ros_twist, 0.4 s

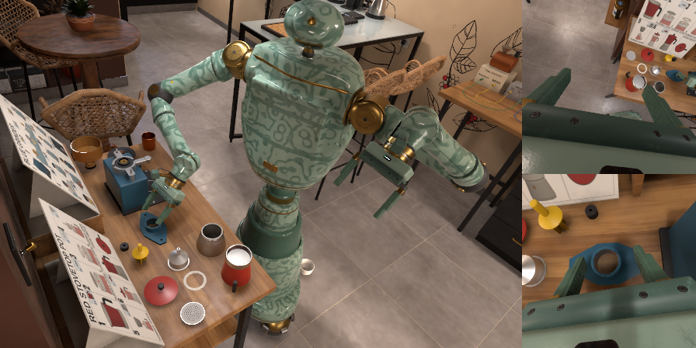R 461 -253 63, 66 -14 -74, -19 -98 2, 72. L 377 342 464, 62 -22 -75, -29 -96 4, 110. Base. Camera 1052 425 1005, -69 -35 -63, -54 83 14

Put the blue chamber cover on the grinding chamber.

right_twist: {linear: {x: 0.014, y: 0.019, z: -0.060}, angular: {x: 0.00, y: 0.00, z: 0.00}}
right_gripper: {position: 0.072}
left_twist: {linear: {x: 0.000, y: 0.000, z: 0.000}, angular: {x: 0.00, y: 0.00, z: 0.00}}
left_gripper: {position: 0.110}
cmd_vel: {linear: {x: 0.000, y: 0.000}, angular: {z: 0.000}}
